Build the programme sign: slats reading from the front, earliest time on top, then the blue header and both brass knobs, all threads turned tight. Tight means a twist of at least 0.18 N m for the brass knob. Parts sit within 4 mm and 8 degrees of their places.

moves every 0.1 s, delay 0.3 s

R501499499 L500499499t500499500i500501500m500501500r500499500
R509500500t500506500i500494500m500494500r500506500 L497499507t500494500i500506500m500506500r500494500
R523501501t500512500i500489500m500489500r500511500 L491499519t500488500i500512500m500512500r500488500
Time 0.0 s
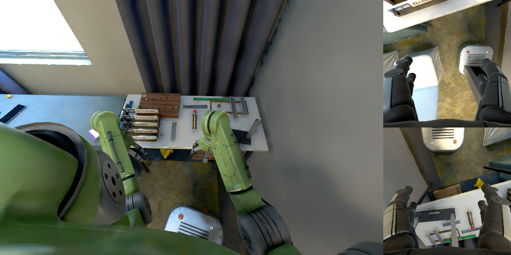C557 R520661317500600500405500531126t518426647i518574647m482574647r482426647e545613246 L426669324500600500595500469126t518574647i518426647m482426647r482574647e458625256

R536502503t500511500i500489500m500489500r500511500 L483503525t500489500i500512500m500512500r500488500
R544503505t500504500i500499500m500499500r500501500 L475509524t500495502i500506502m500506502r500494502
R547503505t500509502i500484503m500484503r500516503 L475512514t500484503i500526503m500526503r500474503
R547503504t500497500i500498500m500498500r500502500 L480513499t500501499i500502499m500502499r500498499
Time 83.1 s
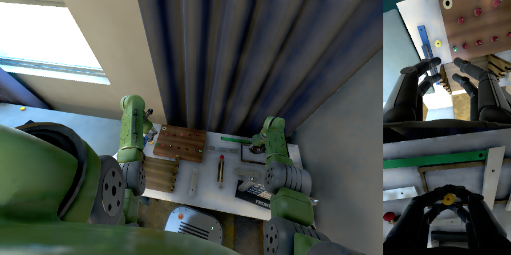C557 R593704343500600500597500476000t520501643i518507648m482503644r482497644e569612275 L439679351500600500592500460023t519519647i518481647m482481647r482519647e455608275

L483538497
Ri500450455 L494531499501499501500
L500518499501500501500
hold
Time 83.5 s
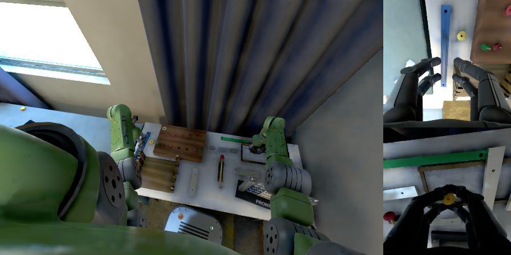C557 R594704343500600500597500476000t520502643i518508648m482503644r482497644e570612275 L423693349501600499598499480023t519519647i518481647m482481647r482519647e450613278

hold
hold
hold
hold
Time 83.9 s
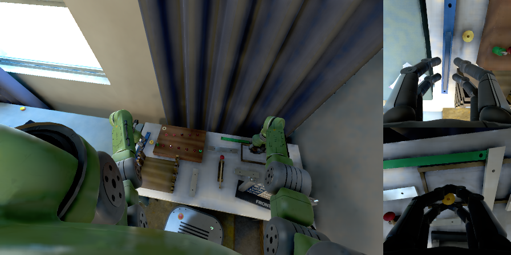C557 R594704343500600500597500476000t520502643i518508648m482503645r482497644e570612275 L423700349500600500598500480023t519519647i518481647m482481647r482519647e449616279

R500500499
R501500499
hold
hold
hold
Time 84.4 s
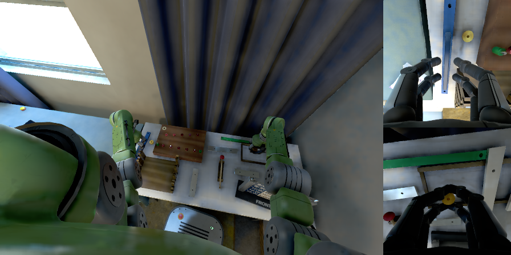C557 R594704343500600500597500476000t520502643i518508648m482504645r482497644e570612275 L423700349500600500598500480023t519519647i518481647m482481647r482519647e449616279

Re502492505 L500505504500502500500e498495508
Re502491505 L500510507500504500500e497498513
Rm500458463 L501513506
L501515501
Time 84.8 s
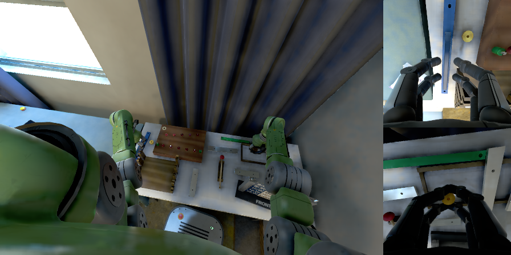C557 R594704343500600500597500476000t520502643i518508648m482504645r482498644e570612276 L423700350500600500598500480023t519519647i518481647m482481647r482519647e449616279

L500513500
L500511498
L500506498
hold
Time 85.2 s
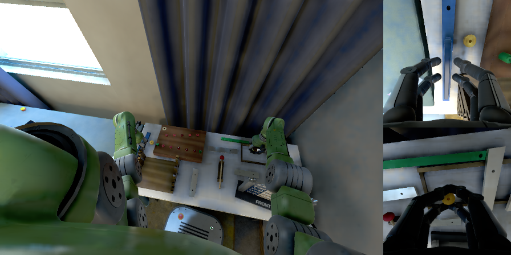C557 R594705343500600500597500476000t520502643i518508648m482504645r482498644e570611276 L423707351500600500597500476023t519519647i518481647m482481647r482519647e448617283

hold
Lt500497500i500503500m500503500r500497500
Lt500495500i500505500m500505500r500494500
Lt500495500i500505500m500505500
Rr500540466 Lt500495500i500506500m500506500r500494500
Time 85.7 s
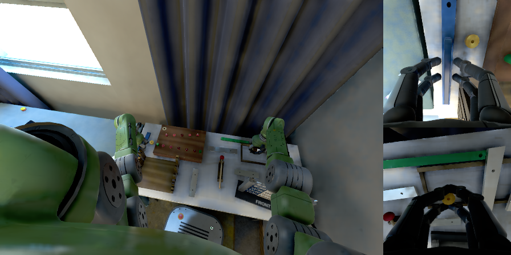C557 R594705343500600500597500476000t520502643i518508648m482504645r482498644e570611276 L423710352500600500597500476023t519519647i518481647m482481647r482519647e448618284

Lt500495500i500506500m500506500r500494500
Lt500495500i500506500m500506500r500494500
Lt500499500i500502499m500502499r500498499
Lt500492496i500514494m500514494r500486493
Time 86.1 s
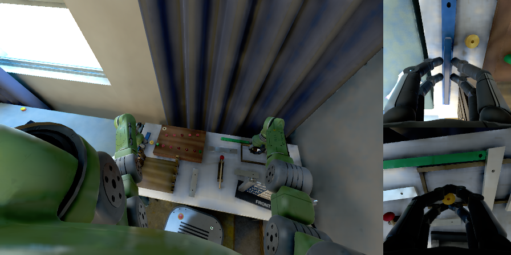C557 R594705343500600500597500476000t520502643i518508648m482504645r482498643e570611276 L423710352500600500597500476013t519514647i518486647m482486647r482514647e448618284

Lt500484491i500525486m500525486r500475486
Lt500478488i500532481m500532481r500468481
hold
Li500530482
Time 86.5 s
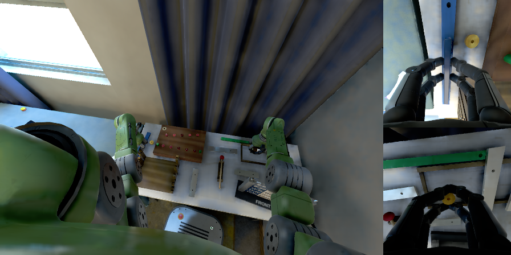C557 R594705343500600500597500476000t520502643i518508648m482504646r482498643e570611276 L423710352500600500597500476008t519512647i518488647m482488647r482511647e448618284

Lt500480489
Rm500457462
hold
hold
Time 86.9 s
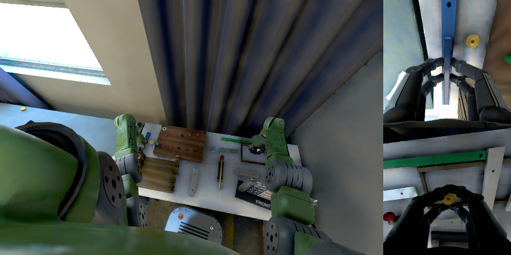C557 R594705343500600500597500476000t520502643i518508648m482505646r482498643e570611276 L423710351500600500597500476005t519510646i518489646m482489646r482510646e448618284

hold
hold
hold
L501498499
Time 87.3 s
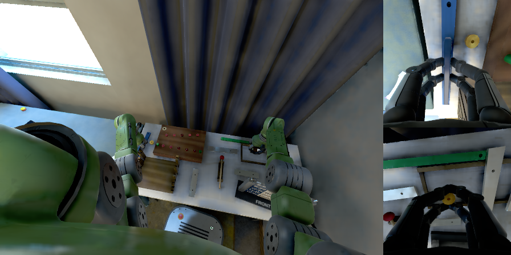C557 R594705343500600500597500476000t520502643i518508648m482505646r482498643e570611276 L423710351500600500597500476005t519510646i518489646m482489646r482510646e448618284

hold
hold
hold
R508488488500508500500e500508486 L500483499
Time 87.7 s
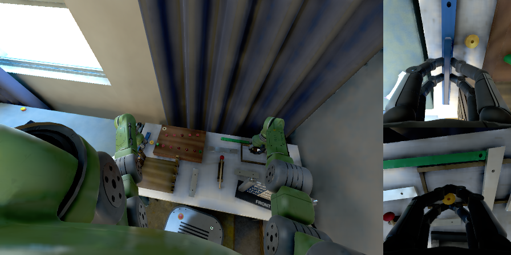C557 R594705343500600500597500476000t520502643i518508648m482505646r482499643e570611276 L423710352500600500597500476005t519510646i518489646m482489646r482510646e448618284

R516475477500516500500m500456461e499512472 L500466499e501494498
R520468469500521500500 L500453499
R522467467500523500500 L501449497
R523466467500524500500 L501447498
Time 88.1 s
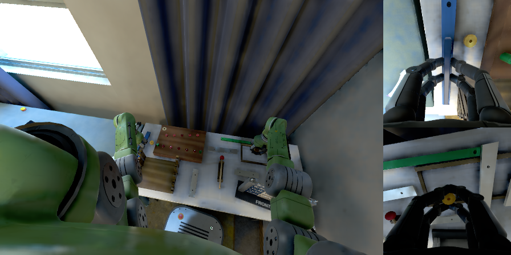C557 R596702340500600500595500468000t520502643i518508648m482505646r482499643e570613273 L423706351500600500597500476005t519510646i518489646m482489646r482510646e448618282

R523466468499523500500 L504450497
R523466468499523501500 L515461489e508493486
R522466468499523501500 L527475481e512506477
R522466468499524500500 L530488479e512510476
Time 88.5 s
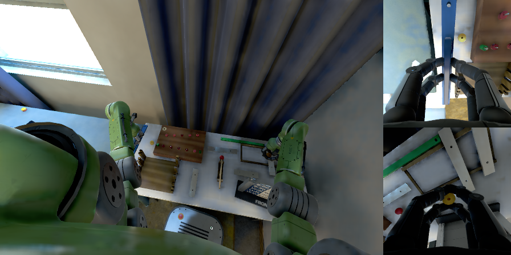C557 R605688328500600501579501438000t520502643i518508648m482505646r482499643e569615261 L423685352500600501597500476005t519510646i518489646m482489646r482510646e449613280

R523466467499524500500 L525495481e509508481
R523465467499523500500 L515499488
R522465468499523500500
R522466468498524500500e506493492
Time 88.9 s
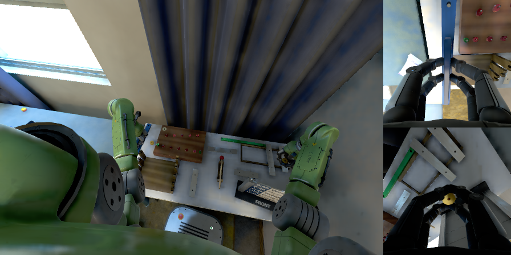C557 R615674314500600501553501415000t520502643i518508648m482505646r482499643e569612251 L434676344500600501597501476005t519510646i518489646m482489646r482510646e454613270

R522466469498523500500e507495494
R520469471499521501500e508495495
R517473475499518500500e508494496
R510484484499511500500e505496499
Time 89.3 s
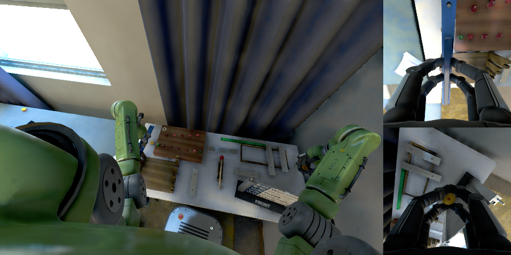C557 R624659301500600501521501402000t520502643i518508648m482505646r482499643e571608246 L436676343500600500597500476005t519510646i518489646m482489646r482510646e455614268

hold
R501499498
hold
hold
